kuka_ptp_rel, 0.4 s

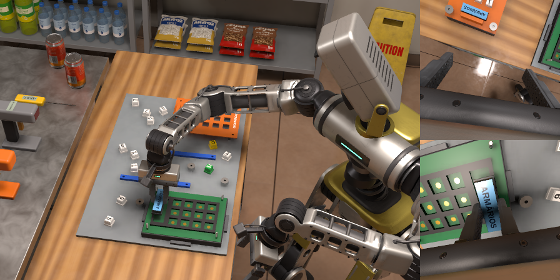R joints 63 51 -52 84 -107 97 -19, 514 -328 78, 9 8 -99, 70 -72 0, 25. L joints 107 30 -92 88 -84 72 -160, 540 64 234, 33 -27 -90, -64 -77 0, 110. Torso joints 413. Base. Camera 1146 654 1472, -45 -55 -70, -79 61 3

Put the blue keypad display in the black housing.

R: PTP_REL {A1 0.48, A2 -1.44, A3 -0.42, A4 -0.31, A5 -0.50, A6 0.17, A7 1.02}
R: GRIP(0.0)
